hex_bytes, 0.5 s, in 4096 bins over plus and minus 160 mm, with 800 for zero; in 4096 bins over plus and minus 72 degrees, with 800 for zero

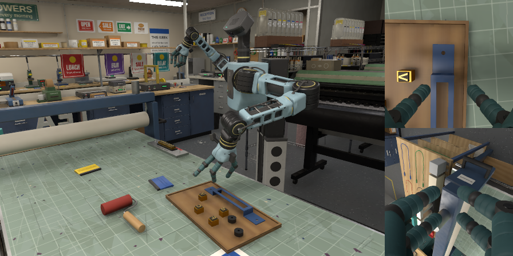R -112 59 1841, -52 82 24, 63 56 -53, 18, tips 19 -17 131, 19 17 131, -19 17 131, -19 -17 131. L 86 427 935, -19 93 30, 84 0 54, 112, tips 19 92 115, 19 -92 115, -19 -31 132, -19 31 131. Base. Camera 514, -1 26 97, 100 3 0

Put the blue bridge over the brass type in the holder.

7FE8027FC800800800D6780080080080080080080080080080080080055879F7CC7F481780D000800800800800800800800800800800800800800800800
